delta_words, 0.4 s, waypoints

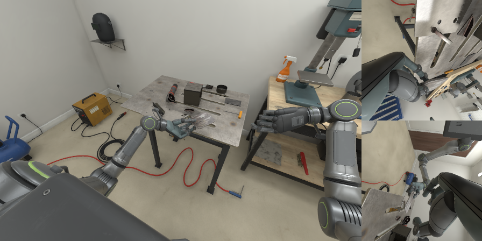R 342 416 449, -47 50 73, -84 0 -54, 39, tips 18 17 138, 18 94 139, 8 52 89, -11 48 79, -25 47 71. L 71 519 555, 95 -24 19, -23 -97 -7, 0, tips 19 -45 148, 32 -63 149, 1 -63 148, -11 -44 76, -24 -45 69. Head 26 42. Camera 1511, 0 67 74, 100 0 0

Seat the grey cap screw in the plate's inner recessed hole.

R right 0 close 1t500500500i500500500m500500500r500500500l500500501 L left 25 down 38 near 4 ccw 24 tipright 1 close 1t499460479i492519491m505515491r500500500l501500500
